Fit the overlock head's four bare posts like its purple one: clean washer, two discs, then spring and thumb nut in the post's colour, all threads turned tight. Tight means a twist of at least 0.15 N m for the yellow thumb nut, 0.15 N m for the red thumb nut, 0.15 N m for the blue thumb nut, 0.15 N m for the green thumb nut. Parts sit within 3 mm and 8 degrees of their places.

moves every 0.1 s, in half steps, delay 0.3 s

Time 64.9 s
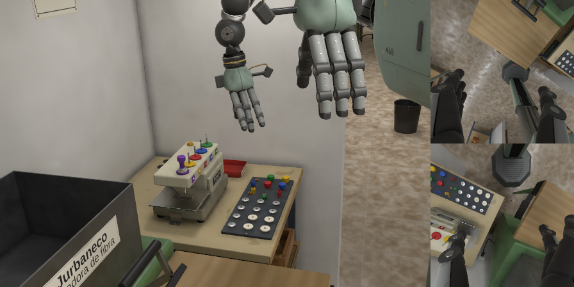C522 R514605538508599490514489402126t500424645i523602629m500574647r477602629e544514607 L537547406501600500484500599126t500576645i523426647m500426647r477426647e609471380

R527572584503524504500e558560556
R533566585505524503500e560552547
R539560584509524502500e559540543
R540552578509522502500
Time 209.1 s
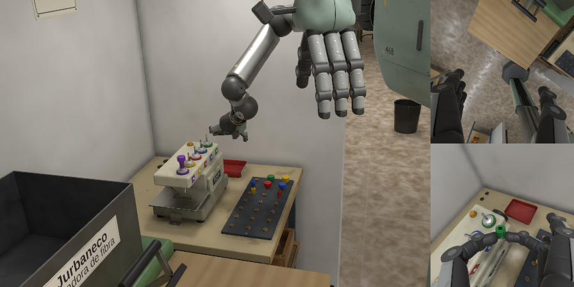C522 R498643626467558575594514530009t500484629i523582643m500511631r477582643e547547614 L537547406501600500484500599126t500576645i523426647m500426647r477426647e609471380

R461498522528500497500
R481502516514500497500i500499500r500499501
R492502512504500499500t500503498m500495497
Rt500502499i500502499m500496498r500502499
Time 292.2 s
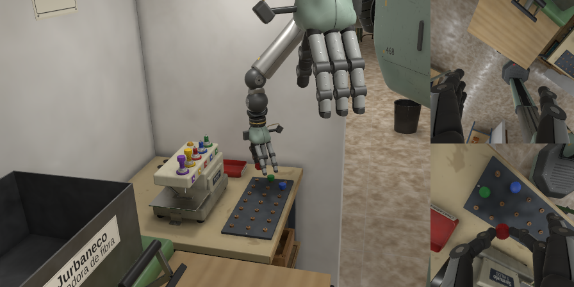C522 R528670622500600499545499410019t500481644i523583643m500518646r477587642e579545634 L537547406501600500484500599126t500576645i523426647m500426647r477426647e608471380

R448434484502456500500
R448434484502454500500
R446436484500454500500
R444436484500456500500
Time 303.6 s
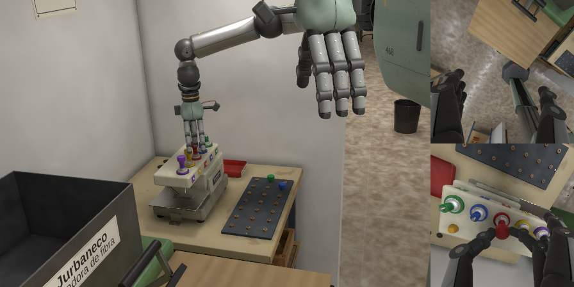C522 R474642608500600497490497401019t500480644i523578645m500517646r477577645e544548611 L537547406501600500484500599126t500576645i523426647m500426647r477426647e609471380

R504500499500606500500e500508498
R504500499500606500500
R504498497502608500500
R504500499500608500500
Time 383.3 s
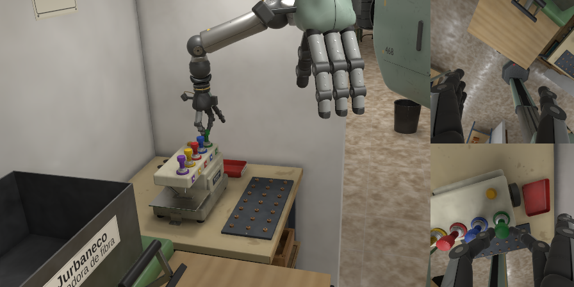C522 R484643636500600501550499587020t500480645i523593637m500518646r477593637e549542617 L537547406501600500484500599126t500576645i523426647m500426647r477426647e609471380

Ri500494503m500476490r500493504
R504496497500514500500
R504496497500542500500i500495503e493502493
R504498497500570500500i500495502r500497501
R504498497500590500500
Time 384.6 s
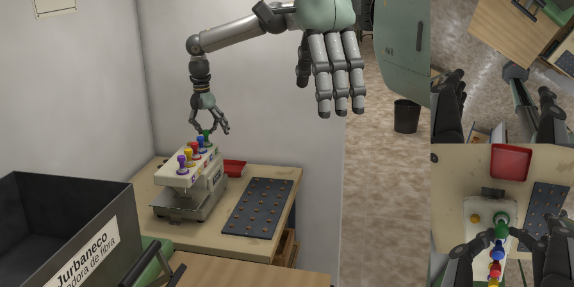C522 R484643636501600499594499467020t500480645i523578645m500517646r477578645e549547616 L537547406501600500484500599126t500576645i523426647m500426647r477426647e609471380

R506498497500608500500
R506498497500606500500
R506498497500606500500e498504500
R506498497500608500500
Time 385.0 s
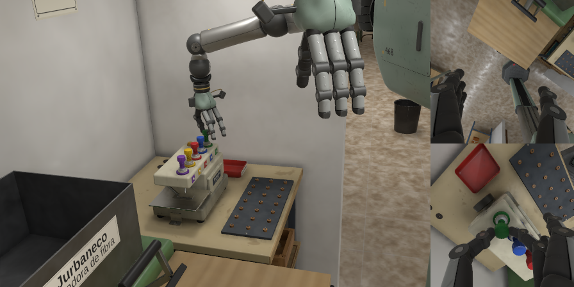C522 R484642636500600498542498409020t500479645i523578645m500517646r477578645e550549617 L537547406501600500484500599126t500576645i523426647m500426647r477426647e609471380

R506500497500608500500
R506498497500608500500
R506498497500604500500
R506500497500606498500
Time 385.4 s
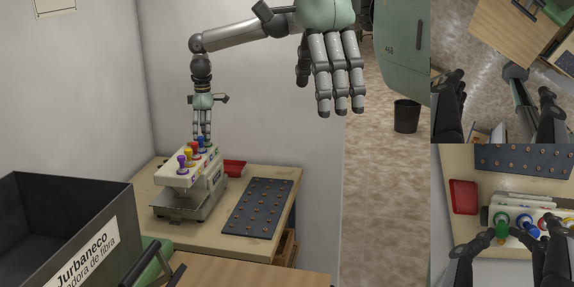C522 R484642636498600498463498407020t500479645i523578645m500517646r477578645e552550617 L537547406501600500484500599126t500576645i523426647m500426647r477426647e609471380

R506500497500606498500
R506500497500606500500
R506500497500604500500
R507500497500606500500
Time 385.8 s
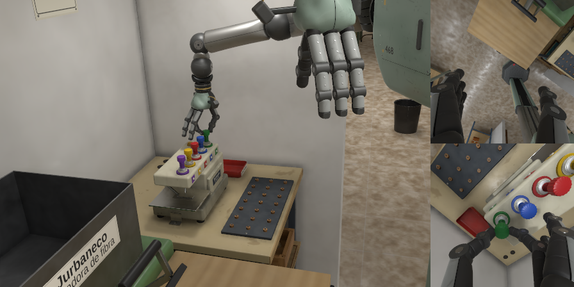C522 R483642636498600499407497462020t500480645i523578645m500518646r477578645e553553618 L537547406501600500484500599126t500576645i523426647m500426647r477426647e609471380

R507500495502606500500
R505500495502608498500
R506500497500606498500
R506500497500606500500e490506492
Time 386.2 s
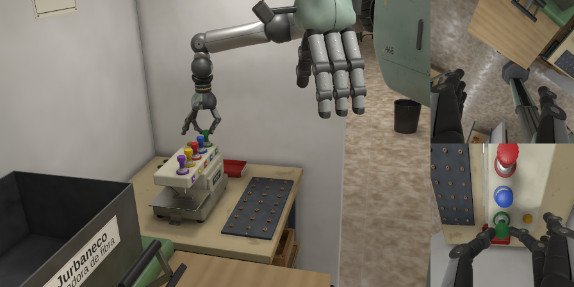C522 R484642636497600501408497540020t500480645i523578645m500518647r477578645e554555618 L537547406501600500484500599126t500576645i523426647m500426647r477426647e609471380

R506500497500592500500t500507497m500487495
R506500497500566500500t500499500m500499500
R506500497500520500500m500501500
R506500497500464500500t500499500
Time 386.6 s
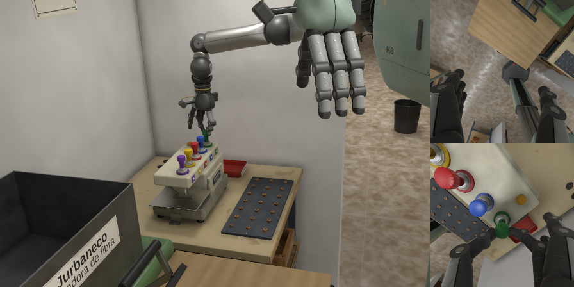C522 R484642636499600502464498593020t500481645i523578645m500518647r477578645e553556617 L537547406501600500484500599126t500576645i523426647m500426647r477426647e609471380

R506500497500424500500t500499500
R502498498500404500500t500499500m500500499
R501496496500394500500t500495500i500502499m500504500r500502499
R501496496500392500500i500513493m500505499r500513493
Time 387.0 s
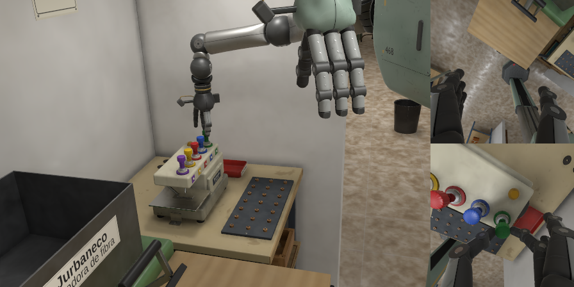C522 R484643636499600502463498593024t500479645i523578645m500521647r477578645e553556617 L537547406501600500484500599126t500576645i523426647m500426647r477426647e609471380

R502496498500394500500i500516491r500514492
R504496497498396500500i500516490m500501500r500514492
R504496499498394500500i500513491r500513491e495486497
R504496499500394502500i500510493r500511492
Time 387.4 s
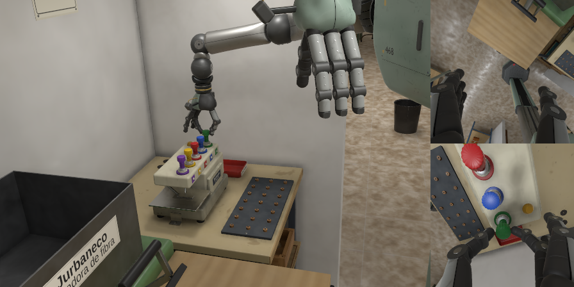C522 R484643636498600501408498540031t500475645i523584642m500525647r477584642e553555618 L537547406501600500484500599126t500576645i523426647m500426647r477426647e609471380

R502496500500396502500m500499500
R502498498500394500500i500503497r500504496
R501498496500394500500r500503497
R504496497500392500500i500502498r500503497
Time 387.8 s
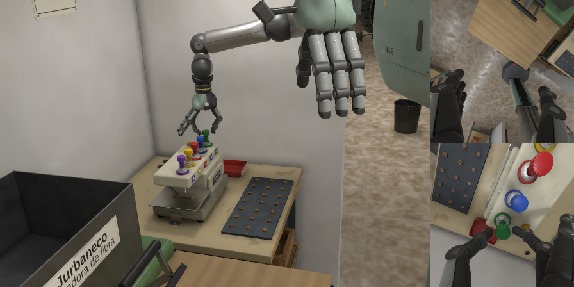C522 R484643636497600499408497462033t500474645i523601631m500525647r477599632e553552618 L537547406501600500484500599126t500576645i523426647m500426647r477426647e609471380

R504496499500394500500i500504497r500503498
R504496499500394500500i500503497
R504496499500394500500r500503497
R502496498500392502500
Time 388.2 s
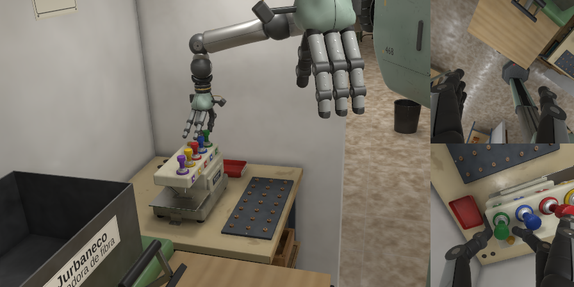C522 R484643635499600498464498407033t500474645i523600632m500525647r477599632e551550617 L537547406501600500484500599126t500576645i523426647m500426647r477426647e609471380

R502498498500394502500
R504498497500394500500
R504496497500394500500e488484492
R502496498500396500500
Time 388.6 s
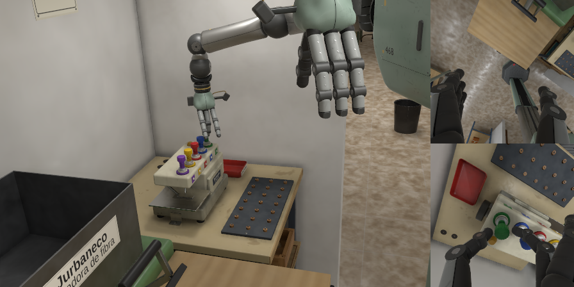C522 R484643636500600498542498409033t500474645i523602629m500525647r477602629e550549616 L537547406501600500484500599126t500576645i523426647m500426647r477426647e609471380

R504496499500396500500
R504498497500394500500
R504496499500394500500
R504496499500394502500
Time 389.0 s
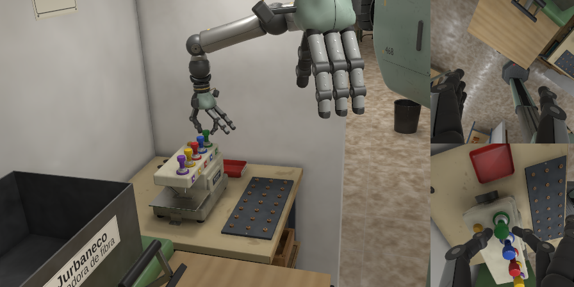C522 R484643636502600499594498466033t500474645i523603629m500525647r477603629e549546615 L537547406501600500484500599126t500576645i523426647m500426647r477426647e609471380

R502496498500394502500t500503500m500496500
R504498497500396500500t500505500m500495500
R502496498500408500500m500495500
R504496497500426500500t500505500m500495500
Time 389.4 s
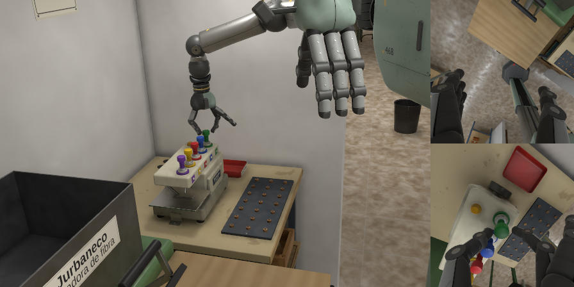C522 R484643636501600501589499545033t500474645i523603629m500525647r477603629e549543616 L537547406501600500484500599126t500576645i523426647m500426647r477426647e609471380

R504498497500454500500t500499500m500495500
R504498499500482500500t500501500m500499500
Rt500506498i500498502m500491497r500498502
Rt500513496i500495504m500483493r500494505
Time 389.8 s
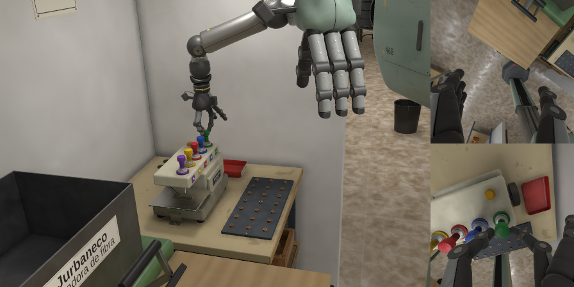C522 R484643635501600501546499589024t500478645i523603629m500520647r477603629e549541617 L537547406501600500484500599126t500576645i523426647m500426647r477426647e609471380

Rt500517494i500494505m500477490
R502496498500514500500i500494505r500494505
R502496498500540500500t500516494i500494505m500477490r500494505
R504498497502570502500i500494505r500494505
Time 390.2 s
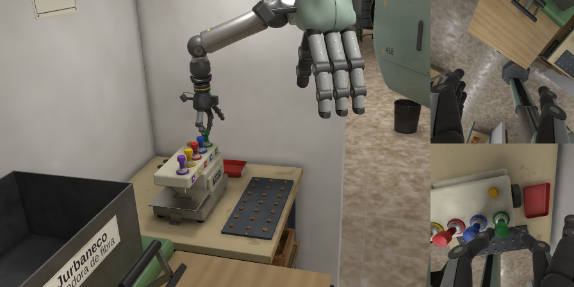C522 R484643636501600501542499591021t500479645i523600631m500517646r477600632e549541617 L537547406501600500484500599126t500576645i523426647m500426647r477426647e609471380

R504498497502594502500i500493505r500493505
R504496499500604500500i500493504r500493504
R504498499500606500500i500494504r500495503
R504498499500608500500i500493504r500495503
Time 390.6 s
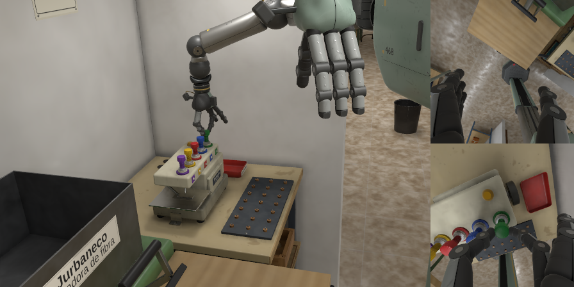C522 R484643635501600502573498568020t500480645i523593637m500517646r477593637e549543617 L537547406501600500484500599126t500576645i523426647m500426647r477426647e609471380

R504498499500608500500i500493504r500493504
R504498499500608500500i500496502r500494503
R506498499500608500500t500516494i500497502
R506498499500608500500i500497501r500497501
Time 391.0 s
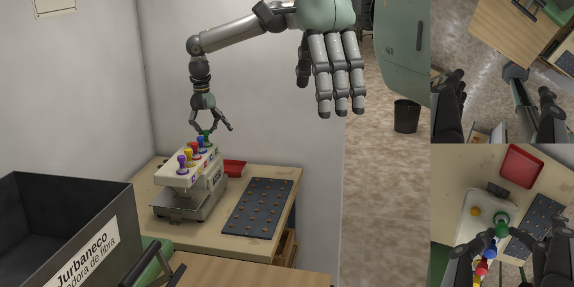C522 R484643635501600500600499495020t500480645i523585642m500517646r477586641e549546616 L537547406501600500484500599126t500576645i523426647m500426647r477426647e609471380

R506498499500608500500r500497501e502506500
R506498499500610500500
R506498497500610500500i500498501r500498501
R507498497500608500500
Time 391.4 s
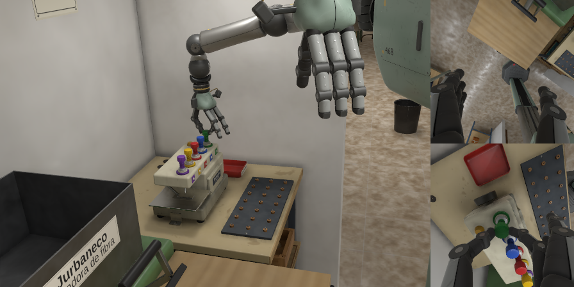C522 R483643635501600498565498424020t500480645i523581644m500517646r477580644e550548616 L537547406501600500484500599126t500576645i523426647m500426647r477426647e609471380

R507500497500608498500
R507500497500608498500
R507498497500610500500
R507500497500608500500
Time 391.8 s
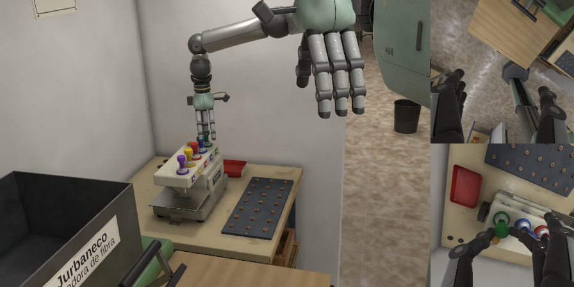C522 R483643636498600498489498401020t500480645i523578645m500517646r477578645e551550617 L537547406501600500484500599126t500576645i523426647m500426647r477426647e609471380

R507500497500606498500
R507500495500608498500
R507500495500608500500
R507500495500608500500e498506498
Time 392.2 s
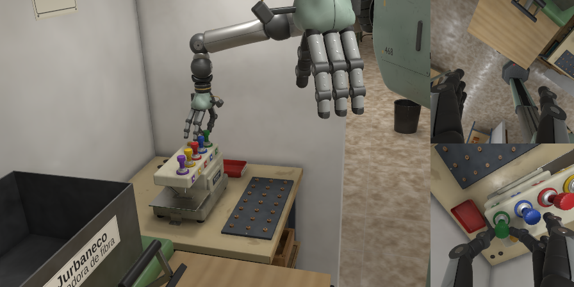C522 R483643636497600499420497440020t500480645i523578645m500518646r477578645e553552618 L537547406501600500484500599126t500576645i523426647m500426647r477426647e609471380

R505500495500608500500e495504495
R505500495500608500500
R505500495500606500500
R505500495500608498500
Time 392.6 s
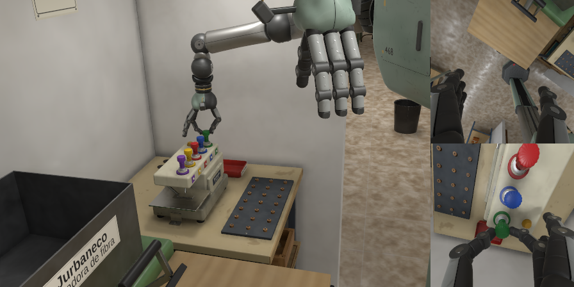C522 R484643636497600500402497518020t500481644i523578645m500518646r477578645e554554618 L537547406501600500484500599126t500576645i523426647m500426647r477426647e609471380

R505500495500608498500
R503500495500592500500t500508498m500488496
R503500495500566500500t500501500m500499500
R505500495500518500500t500499500m500501500
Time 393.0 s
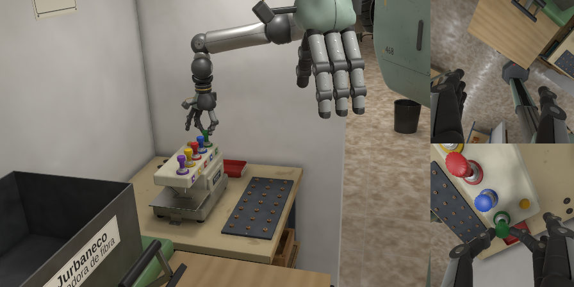C522 R484643636498600502445498584020t500481644i523578645m500518646r477578645e553556617 L537547406501600500484500599126t500576645i523426647m500426647r477426647e609471380

R504500497500466500500
R504500497500424500500t500499500m500500499
R501498496500404500500t500498500
R501496496500396500500t500495500m500503500
